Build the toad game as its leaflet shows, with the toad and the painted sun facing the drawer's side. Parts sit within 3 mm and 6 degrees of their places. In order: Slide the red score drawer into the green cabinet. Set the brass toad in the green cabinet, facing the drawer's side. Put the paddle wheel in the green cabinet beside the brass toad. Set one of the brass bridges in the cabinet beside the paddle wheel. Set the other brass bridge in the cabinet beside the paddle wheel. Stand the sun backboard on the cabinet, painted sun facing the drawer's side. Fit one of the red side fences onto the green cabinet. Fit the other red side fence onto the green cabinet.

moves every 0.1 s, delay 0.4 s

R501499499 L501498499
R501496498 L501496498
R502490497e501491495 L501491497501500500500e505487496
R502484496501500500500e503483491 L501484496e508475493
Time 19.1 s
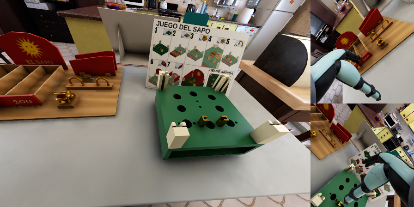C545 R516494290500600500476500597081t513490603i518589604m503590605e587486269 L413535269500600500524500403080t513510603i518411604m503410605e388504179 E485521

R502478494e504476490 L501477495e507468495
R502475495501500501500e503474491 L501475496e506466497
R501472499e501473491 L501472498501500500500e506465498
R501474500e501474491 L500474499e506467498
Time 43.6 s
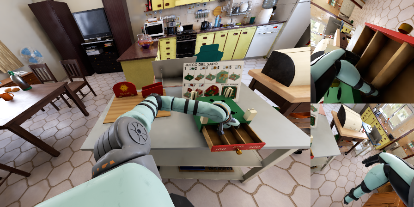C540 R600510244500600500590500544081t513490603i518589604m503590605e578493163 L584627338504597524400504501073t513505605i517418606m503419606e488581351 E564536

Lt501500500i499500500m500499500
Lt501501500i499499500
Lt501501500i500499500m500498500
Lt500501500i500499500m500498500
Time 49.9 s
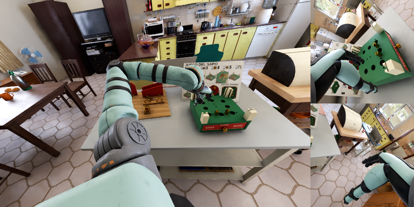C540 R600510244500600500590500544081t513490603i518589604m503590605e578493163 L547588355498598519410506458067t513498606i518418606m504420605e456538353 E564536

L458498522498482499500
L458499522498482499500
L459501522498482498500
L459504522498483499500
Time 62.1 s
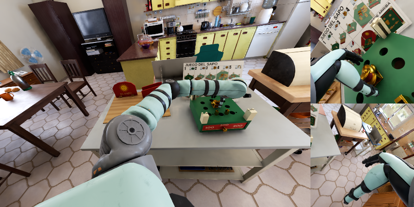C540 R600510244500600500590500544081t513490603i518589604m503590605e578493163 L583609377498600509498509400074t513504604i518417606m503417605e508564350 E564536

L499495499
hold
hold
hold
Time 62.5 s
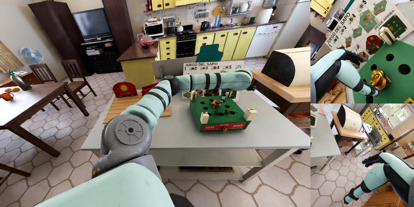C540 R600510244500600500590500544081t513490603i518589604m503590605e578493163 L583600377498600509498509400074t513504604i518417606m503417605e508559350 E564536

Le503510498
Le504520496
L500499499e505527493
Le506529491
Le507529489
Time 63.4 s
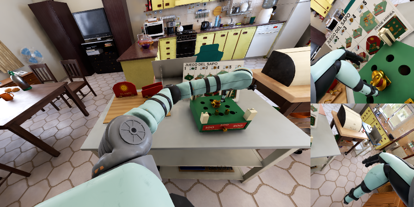C540 R600510244500600500590500544081t513490603i518589604m503590605e578493163 L583599377498600509498509400074t513504604i518417606m503417605e509569348 E564536

hold
L497497500t500498500
L487493505t500492500i500505500m500506500
L476489510501501500500t500487500i500511500m500512500
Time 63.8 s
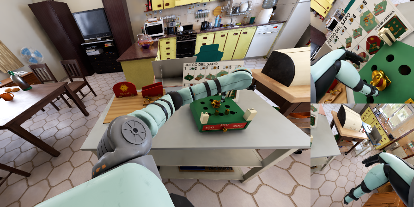C540 R600510244500600500590500544081t513490603i518589604m503590605e578493163 L583600377498600509498509400074t513504604i518417606m503417605e511576345 E564536

L465488516t500487500i500511500m500512500
L457489521t500487500i500510500m500512500
L453492523500501500500t500487500i500511500m500512500
L453495523t500488500i500511500m500512500
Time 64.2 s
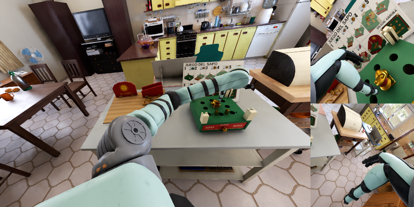C540 R600510244500600500590500544081t513490603i518589604m503590605e578493163 L578598380498599510498510401063t513498604i518422606m503422605e506576347 E564536

L454496523t500490500i500512500m500512500
L454497522501500500500i500510500m500505500
L453498522501501500500t500498499i500504499m500502499
L453498523t500501500i500503500m500502500
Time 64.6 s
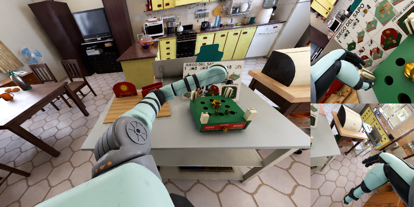C540 R600510244500600500590500544081t513490603i518589604m503590605e578493163 L561595388499599511496511401037t513485604i518434606m503436605e492576352 E564536

L453497523t500497500i500503500m500504500
L454498522501501500500t500498500
L454498522t500496500
L454499522t500497499i500504499m500502499
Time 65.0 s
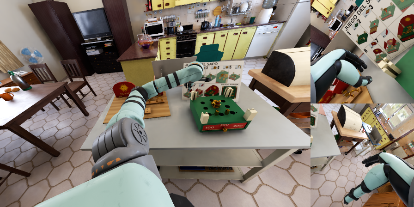C540 R600510244500600500590500545081t513490603i518589604m503590605e578493163 L539595400499599512495511401021t513478604i518444605m503443605e466570355 E564536

L454503522501501500500t500499500i500501500m500501500
L454508522t500499500i500502499
L455513521501500500500t500494499i500504499m500502500
L457518520501500500500t500500501i500499500m500499500
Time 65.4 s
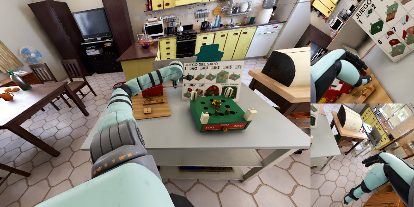C540 R600510244500600500590500545081t513490603i518589604m503590605e578493163 L521595409500599512494512401015t513475604i518447606m503447605e452564353 E564536

L459523519m500499500
L461527519501500500500
L462529518501501500500
L464529517
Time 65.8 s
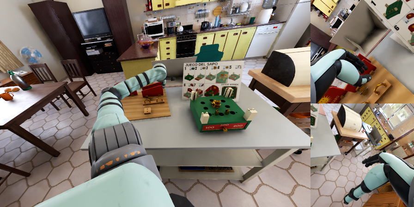C540 R600510244500600500590500544081t513490603i518589604m503590605e579493163 L500601420501599513492513401009t513471604i518451605m504448605e437567347 E564536

L466527516
L469524514501500500500
L477518510
L485511506501500500500
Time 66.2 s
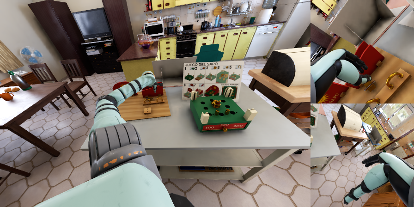C540 R600510244500600500590500544081t513490603i518589604m503590605e579493163 L485612428501599513491514401014t513474605i518448605m503447605e433572343 E564536

L493505502
L498500499
hold
hold
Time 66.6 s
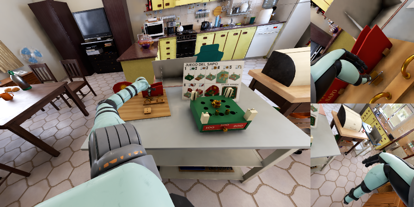C540 R600510244500600500590500544081t513490603i518589604m503590605e579493163 L473622434501599514491514401014t513474605i518448605m503447605e432577341 E564536

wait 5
L500506499
L500515499
L500517499
L500515500500500499500
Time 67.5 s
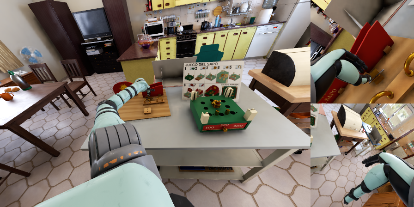C540 R600510244500600500590500544081t513490603i518589604m503590605e579493163 L472623435501599514491514401014t513474605i518448605m503447605e432578341 E564536

L499512500
L500508499
L500504499
L500500499
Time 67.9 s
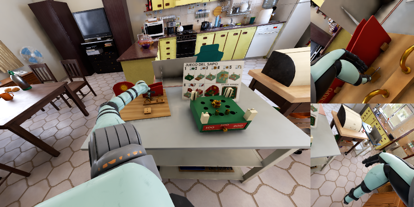C540 R600510244500600500590500544081t513490603i518589604m503590605e579493163 L472629435501599514491514401014t513474605i518448605m503447605e434581341 E564536

hold
hold
Lt500493499i500505500m500505500
hold
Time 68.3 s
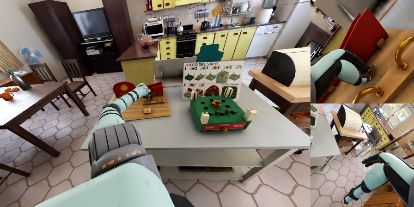C540 R600510244500600500590500544081t513490603i518589604m503590605e579493163 L472634435502599514491514401014t513474605i518448605m503447605e435583341 E564536

Lt500494500i500505500m500505500
Lt500496500i500505500m500505500
Lt500498500i500505500m500505500
Lt500499500i500501500m500501500
Lt500494498i499503498m500501499
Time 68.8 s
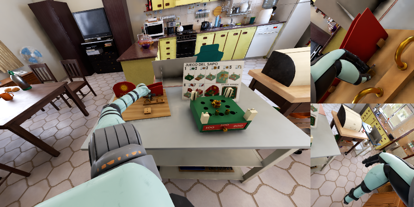C540 R600510244500600500590500544081t513490603i518589604m503590605e579493163 L472634435502599514491514401007t513470604i518451605m503450605e435583341 E564536

Lt501488496i499506497m500502498
Lt501485494i499508496m500503497
Li500507497m500504498
Li500508497m500505498
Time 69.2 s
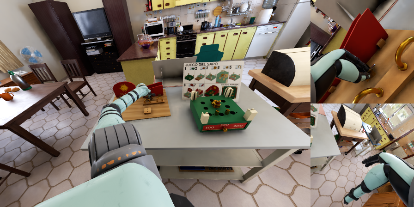C540 R600510244500600500590500544081t513490603i518589604m503590605e579493163 L472634435502599514491514401002t513469605i518454606m503454606e435583341 E564536

hold
L499493499
L499483499
L501473497
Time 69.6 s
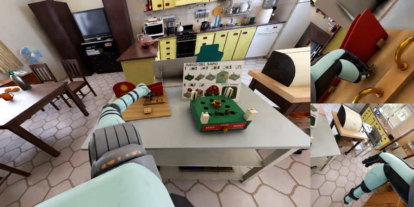C540 R600510244500600500590500544081t513490603i518589604m503590605e579493163 L472634435502599514491514401000t513466604i517454605m503453605e435583341 E564536

L504465495
L507458492501500501500t501490497
L511452489502500500500
L517450486503499500500
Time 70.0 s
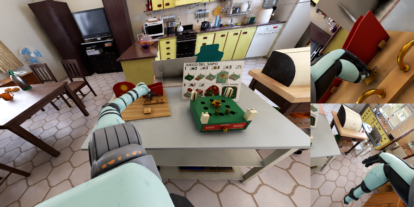C540 R600510244500600500590500544081t513490603i518589604m503590605e579493163 L472631435502599514491514401000t513464603i518455605m503454605e434581341 E564536

L522452483503499500500
L528459478505500500500
L535468473507500499500
L539479470509499499500
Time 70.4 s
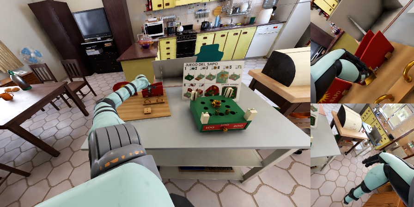C540 R600510244500600500590500544081t513490603i518589604m503590605e579493163 L476614432502599516491516402000t513464604i518455605m503454605e430574341 E564536

L542489467509499500500
L544495466509499500500
L544498466509499499500i499509496m501505497
L544498466508499499500
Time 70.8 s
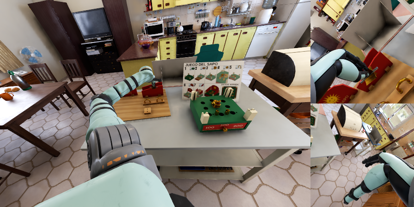C540 R600510244500600500590500544081t513490603i518589604m503590605e579493163 L488597424502597524492524403000t513464604i518455605m503454605e429568342 E564536

L543499466508500499500
L543499466508500499500
L543499466508499499500
L544499466509499499500
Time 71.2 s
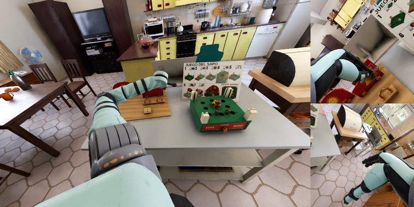C540 R600510244500600500590500544081t513490603i518589604m503590605e579493163 L507594410501593538494538408000t513464604i518455605m503454605e435569345 E564536

L544498466509500499500
L544499466509500500500e551532495
L543499466509500500500e552528491
L543499466509500499500e552525487
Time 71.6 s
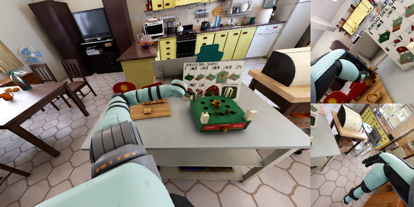C540 R600510244500600500590500544081t513490603i518589604m503590605e578493163 L528594395501586551496551414000t513464604i518455605m504454605e455580350 E564536

L543499467509499499500e551521484
L543499467508499499500e550516482
L543500466508500499500e548511480
L542502466508500499500e545510476
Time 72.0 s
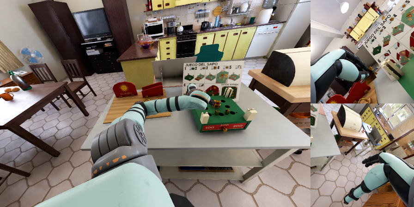C540 R600510244500600500590500544081t513490603i518589604m503590605e578493163 L545594382501579561497561421000t513464604i518455605m504454605e472591348 E564536

L542505467509500500500e543509472
L538510470508500500500e537505474
L530515476507500499500e528503479
L519517485505500499500e516505482
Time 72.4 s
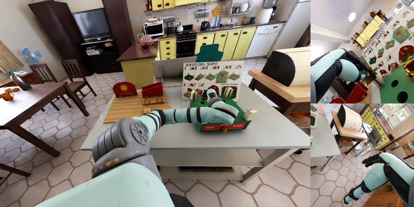C540 R600510244500600500590500544081t513490603i518589604m503590605e578493163 L565594368501571571499571429000t513465604i518455605m504454605e494599340 E564536

L508518493e506507488
L501514498
hold
hold
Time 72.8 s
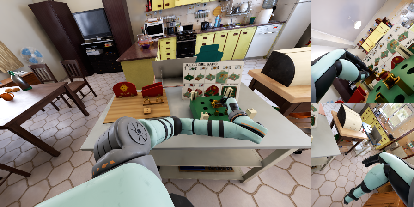C540 R600510244500600500590500544081t513490603i518589604m503590605e578493163 L582599356500562579500579438000t513465604i518455605m504454605e510602329 E564536

hold
hold
hold
L499499500
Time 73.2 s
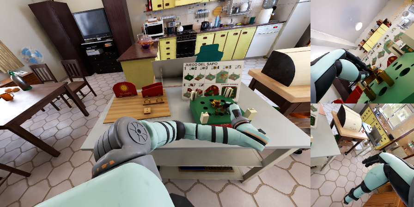C540 R600510244500600500590500544081t513490603i518589604m503590605e578493163 L584605354500560580500580440000t513465604i518455605m504454605e512604325 E564536

L498499500
hold
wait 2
L500503498501499499500
L500508497501498498500
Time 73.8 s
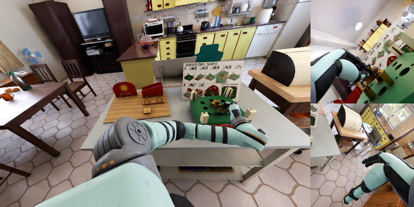C540 R600510244500600500590500544081t513490603i518589604m503590605e578493163 L584605355500560580500580440000t513465604i518455605m504454605e511604325 E564536

L500508497500498499500
L499506499
L499506500
L499506500
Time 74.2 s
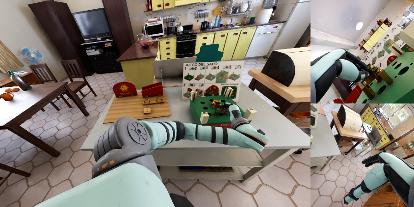C540 R600510244500600500590500544081t513490603i518589604m503590605e578493163 L584606354500560580501580440000t513465604i518455605m504454605e512605325 E564536

L499503499
L499500499
hold
hold
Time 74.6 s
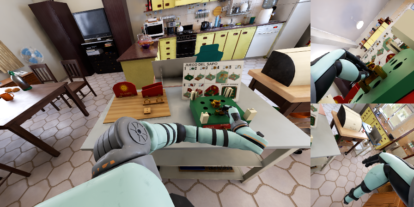C540 R600510244500600500590500544081t513490603i518589604m503590605e578493163 L584610354499560580503580440000t513465604i518455605m504454605e512606323 E564536

Lt501495498i499504498m500502499
Lt499500500i500501500m500501500
Lt500501500i500499500m500499500
Lt500502500i500498500m500498500
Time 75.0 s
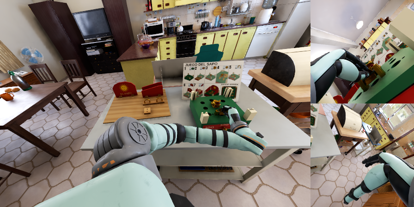C540 R600510244500600500590500544081t513490603i518589604m503590605e578493163 L584611354499560580503580440000t513465604i518455605m504454605e512606322 E564536

Lt500502500i500498500m500497500
Lt500503500i500497500m500497500
Lt500506500i500495500m500496500
Lt500506500
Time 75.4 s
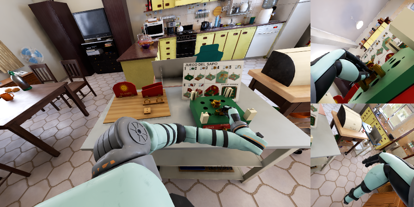C540 R600510244500600500590500544081t513490603i518589604m503590605e578493163 L584611354499560580503580440000t513466604i518454605m504453605e512606322 E564536

hold
Lm500499500
L499496497
L499492491
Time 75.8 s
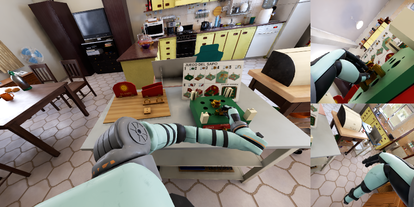C540 R600510244500600500590500544081t513490603i518589604m503590605e578493163 L584611354499560580503580440008t513470604i518450605m504449605e512606322 E564536

L499487490
L499482493
L499481496
L499484498
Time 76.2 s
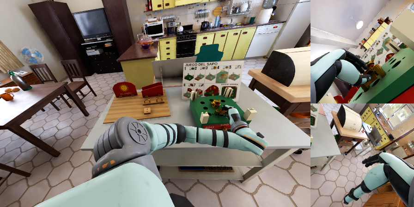C540 R600510244500600500590500544081t513490603i518589604m503590605e578493163 L584609352499560580502580440013t513473604i518448605m504448605e512607321 E564536

L499489500
L499494500
hold
hold
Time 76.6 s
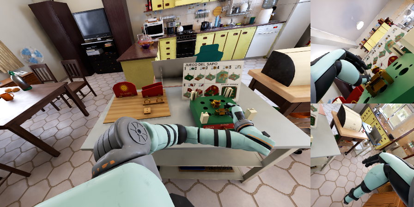C540 R600510244500600500590500544081t513490603i518589604m503590605e578493163 L584603350499560580502580440013t513473604i518448605m504448605e513606321 E564536

L487493507497500500500t500504500i500497500m500496500
L474488516493500499500t500505500i500496500m500495500
L463488523491500499500
L456489528491499500500
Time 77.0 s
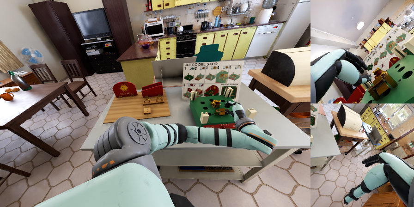C540 R600510244500600500590500544081t513490603i518589604m503590605e578493163 L584602350499560580502580440013t513473604i518448605m504448605e513606321 E564536

L453492530491499500500
L453495530491499500500
L453497529490499500500e459498516
L453497529490499501500
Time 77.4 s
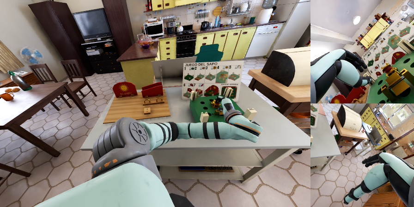C540 R600510244500600500590500544081t513490603i518589604m503590605e578493163 L572598358500568573503573432021t513478604i518444605m504443605e505608326 E564536

L453497530490499501500
L453498530490499500500e458493510
L453498529490499500500e457489510
L453498529489499500500e458487508
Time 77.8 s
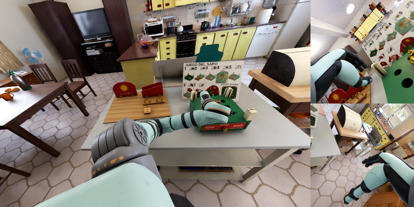C540 R600510244500600500590500544081t513490603i518589604m503590605e578493163 L552597371500578562503562422022t513478604i518444605m504443605e487609333 E564536

L453498529489499500500
L453497529490500500500
L453499529490500500500
L454502529490499500500e464483499
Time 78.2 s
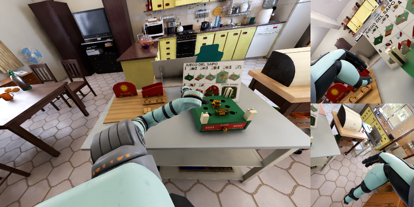C540 R600510244500600500590500544081t513490603i518589604m503590605e578493163 L531597384500587549503549413022t513478604i518444605m504443605e468605338 E564536

L455506528490499500500
L455511527490500500500
L456515527491500500500
L457518527491499500500
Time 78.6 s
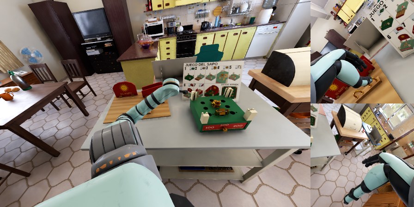C540 R600510244500600500590500544081t513490603i518589604m503590605e578493163 L511598396500594534504534406022t513478604i518444605m504443605e450599339 E564536

L458521526491499500500
L459523525492500500500
L461523523492500501500
L464521521493499501500
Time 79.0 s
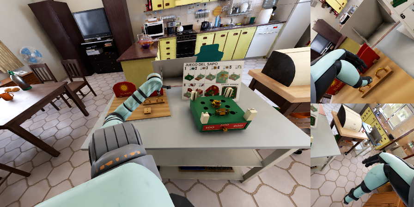C540 R600510244500600500590500544081t513490603i518589604m503590605e579493163 L492604409501598519504519402022t513478604i518444605m504443605e437593336 E564536

L473515516495499500500
L482509510497500500500
L491504504498500501500
hold
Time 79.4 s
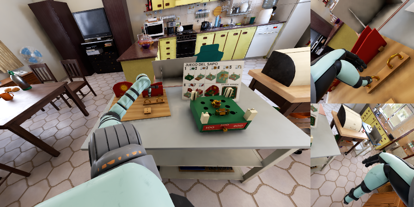C540 R600510244500600500590500544081t513490603i518589604m503590605e579493163 L474614419501600505504505400022t513478604i518444605m504443605e433591335 E564536

hold
hold
hold
hold
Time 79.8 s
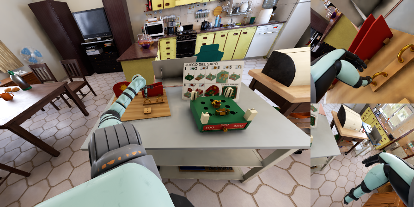C540 R600510244500600500590500544081t513490603i518589604m503590605e579493163 L468618423501600500504500400022t513478604i518444605m504443605e433590336 E564536

hold
L500498498
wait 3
L500509499
L500520499
L500520499
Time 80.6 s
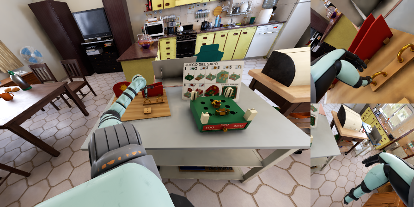C540 R600510244500600500590500544081t513490603i518589604m503590605e579493163 L468618423500600500505500400022t513478604i518444605m504443605e433590336 E564536

L500514499
L500507498
hold
hold
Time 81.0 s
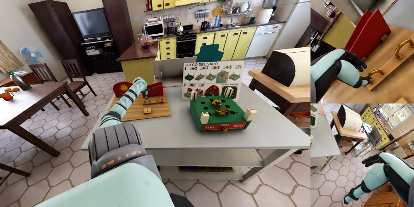C540 R600510244500600500590500544081t513490603i518589604m503590605e579493163 L468625423500600500505500400022t513478604i518444605m504443605e434592335 E564536

hold
L498497499t500498500i500502500m500502500
Lt500496500i500504500m500504500
L499497499t500496500m500504500
Lt500496500i500504500m500504500
